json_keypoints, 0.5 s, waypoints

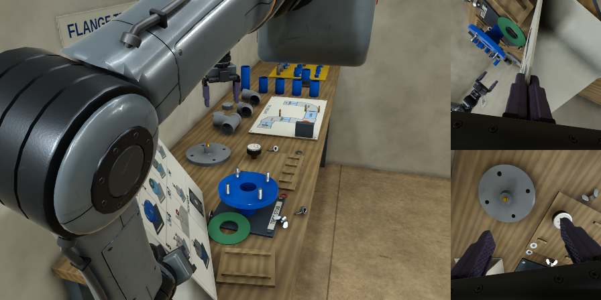R 335 -398 214, 0 0 -100, -81 -58 0, 94. L 209 244 124, 15 -89 -43, 78 38 -50, 7. Base. Camera -63 731 636, 29 -84 -45, -95 -31 -3
{"right": {"points": [335.4, -398.6, 333.9, 381.5, -364.9, 213.9, 289.0, -431.6, 213.8]}, "left": {"points": [190.1, 350.5, 175.9, 219.1, 249.2, 116.9, 198.0, 238.9, 130.5]}, "base": [0.0, 0.0, 0.000]}

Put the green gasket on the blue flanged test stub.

{"right": {"points": [335.7, -398.7, 334.0, 381.8, -365.0, 214.1, 289.3, -431.7, 214.0]}, "left": {"points": [357.6, 310.1, 176.1, 350.7, 205.0, 117.3, 328.4, 202.3, 130.4]}}
